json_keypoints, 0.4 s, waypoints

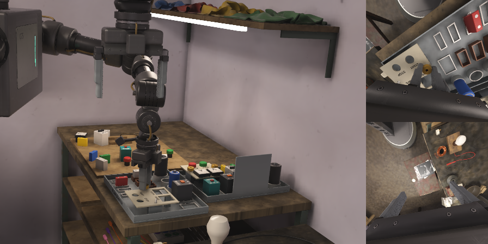R 460 -477 448, 0 0 -100, 97 26 0, 110. L 490 -17 67, 0 0 -100, 39 92 0, 22. Camera 513 -1391 628, 6 97 -25, 100 -4 7
{"right": {"points": [459.6, -476.6, 568.3, 397.2, -493.6, 448.1, 522.7, -459.7, 448.5]}, "left": {"points": [489.5, -17.2, 187.3, 497.9, 2.0, 67.2, 481.4, -36.8, 67.3]}}

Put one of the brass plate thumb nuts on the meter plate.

{"right": {"points": [460.1, -477.1, 567.8, 397.7, -494.1, 447.6, 523.2, -460.2, 448.0]}, "left": {"points": [489.9, -17.4, 186.1, 502.0, -8.3, 66.1, 477.6, -26.9, 66.1]}}
